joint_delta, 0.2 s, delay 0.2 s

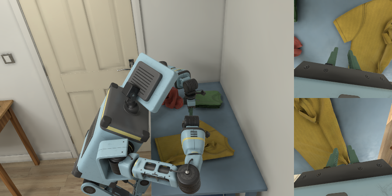R joints 124 29 -81 113 -81 99 -98, 426 -86 105, -6 -1 -100, 8 -100 0, 31. L joints 138 49 -94 113 103 -92 63, 472 222 126, -1 -1 -100, 0 -100 1, 32. Torso joints 318. Base. Camera 313 -1046 1157, -7 82 -57, 99 1 -11

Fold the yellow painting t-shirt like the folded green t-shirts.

R482525500608538486553500 B500500500
